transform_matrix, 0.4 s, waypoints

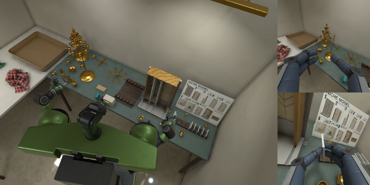R 492 -474 930, 77 -51 -39, -31 -83 47, 0, tips 0 -9 144, 12 8 146, -12 7 146. L 501 436 1221, 91 25 -35, 26 -96 -1, 34, tips 0 26 145, 12 -25 147, -12 -25 146. Base. Camera -217 -183 2276, 56 2 -83, 14 -99 6
right matrix: 0.558 -0.313 0.768 0.492 0.240 -0.825 -0.511 -0.474 0.794 0.470 -0.386 0.930; gripper: 0.000; thumb: 0.000 -0.009 0.144; index: 0.012 0.008 0.146; middle: -0.012 0.007 0.146
left matrix: 0.334 0.263 0.905 0.501 0.086 -0.965 0.249 0.436 0.939 -0.005 -0.345 1.221; gripper: 0.034; thumb: 0.000 0.026 0.145; index: 0.012 -0.025 0.147; middle: -0.012 -0.025 0.146
base: 0.000 0.000 0.000

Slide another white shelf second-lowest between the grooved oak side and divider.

right matrix: 0.655 -0.181 0.733 0.498 0.565 -0.527 -0.635 -0.346 0.502 0.830 -0.243 0.974; thumb: 0.000 0.012 0.133; index: 0.012 -0.009 0.138; middle: -0.012 -0.010 0.138
left matrix: 0.334 0.262 0.905 0.501 0.086 -0.965 0.248 0.436 0.939 -0.005 -0.345 1.221
